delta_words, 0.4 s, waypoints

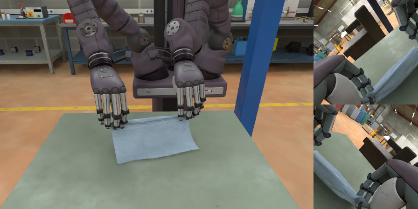R -100 315 490, 6 97 -22, 44 -22 -87, 0, tips 17 31 140, 22 46 142, 4 45 141, -13 43 136, -27 45 121. L 74 319 538, 6 97 -22, -6 23 97, 0, tips 17 -33 139, 22 -47 141, 4 -45 140, -13 -42 136, -28 -45 121. Camera 1290, 0 47 88, 100 0 0

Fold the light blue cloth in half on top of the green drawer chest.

R left 14 down 34 away 51 tipnear 2 tipright 1t500521493i497487494m501493496r500500500l500501500 L left 14 down 29 away 51 tipnear 1 tipright 1t500483494i498511495m500505497r500500500
